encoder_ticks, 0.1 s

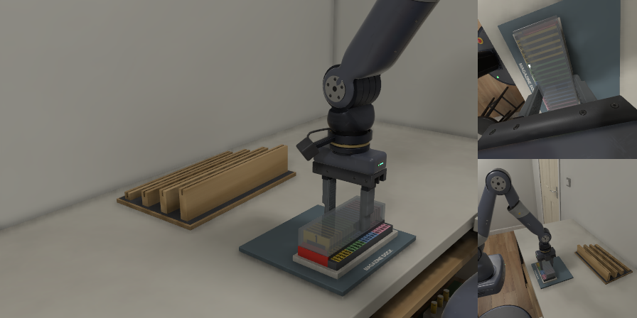R joints 0 39 106 0 36 -99, 431 0 62, -1 0 -100, 99 14 -1, 57. Torso joints 539. Base. Camera -107 641 458, 75 -58 -33, -62 -78 -3
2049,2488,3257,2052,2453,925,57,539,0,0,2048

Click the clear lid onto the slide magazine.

2048,2480,3258,2050,2457,928,47,539,0,0,2048
